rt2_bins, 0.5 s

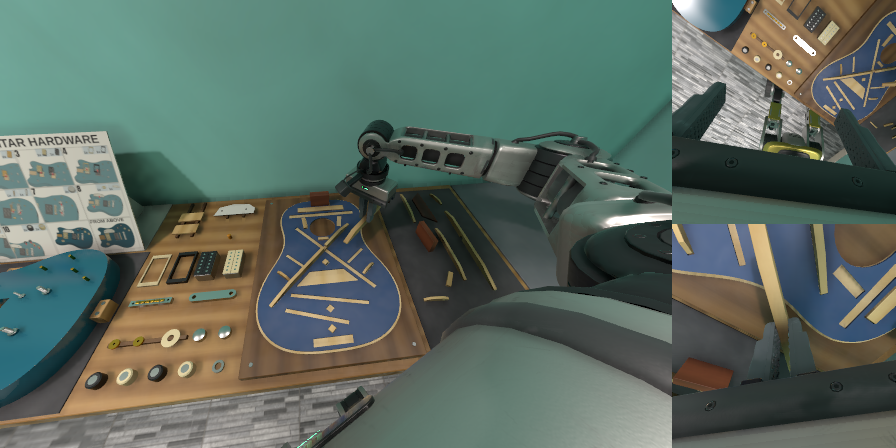R 432 -328 79, 1 -2 -100, 93 37 1, 11. L 458 159 497, 0 0 -100, 0 -100 0, 110. Base. Head -31 46. Camera 109 -41 492, 59 -35 -72, -51 -86 0

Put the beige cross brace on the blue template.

0 171 155 125 129 125 54 255 128 128 128 128 128 128 0 128 128 128 128 128
